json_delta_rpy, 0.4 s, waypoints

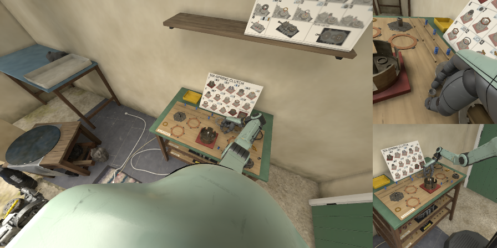R 655 -18 32, -32 24 -91, 66 75 -3, 12, tips 19 34 149, 21 78 150, 8 53 89, -13 49 80. Base. Camera 56 21 834, 53 25 -81, 43 -90 0

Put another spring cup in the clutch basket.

{"arm": {"position": {"x": 0.0, "y": 0.0, "z": 0.1}, "grip": 0.00, "thumb": {"thumb_x": 0.1, "thumb_y": 9.3, "thumb_z": 0.0}, "index": {"index_x": 0.6, "index_y": -8.7, "index_z": 0.1}, "middle": {"middle_x": -0.8, "middle_y": 0.0, "middle_z": -0.4}, "ring": {"ring_x": 0.0, "ring_y": 0.2, "ring_z": 0.0}}, "base": {"forward": 0.1, "left": 0.0, "turn_left": 0.0}}
